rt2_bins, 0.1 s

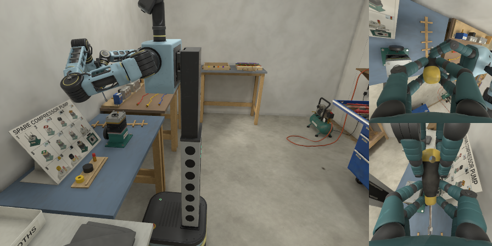R 448 -80 342, -14 81 -58, 99 17 0, 25, tips 18 -20 131, 19 21 131, -19 18 131, -19 -18 131. L 443 -43 381, 8 -53 -85, 14 -84 53, 13, tips 19 17 131, 19 -12 131, -19 -12 131, -19 17 131. Base. Camera -204 1111 667, 11 -90 -42, -99 -12 0

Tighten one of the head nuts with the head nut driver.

0 128 128 128 128 128 128 232 128 128 128 128 128 128 128 128 128 128 128 128 128 128 128 128 128 128 255 128 124 125 128 135 123 128 135 123 128 122 124 128 128 128
